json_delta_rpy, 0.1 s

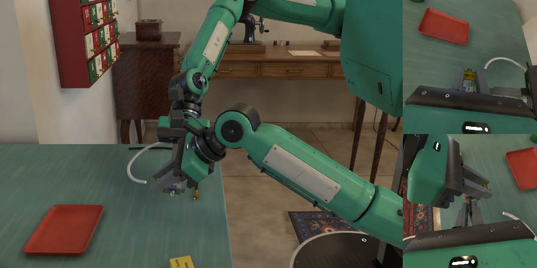R 687 233 71, 16 66 -73, 98 -19 5, 10. L 732 266 74, 70 -28 -66, -19 -96 21, 24. Camera 731 940 453, -12 -92 -38, -99 13 0

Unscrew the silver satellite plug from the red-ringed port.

{"right": {"position": {"x": 0.3, "y": -0.6, "z": 0.2}, "rotation": {"roll": -1.6, "pitch": -7.0, "yaw": 1.7}, "grip": 0.00}, "left": {"position": {"x": 0.1, "y": -0.1, "z": 0.0}, "grip": 0.00}}
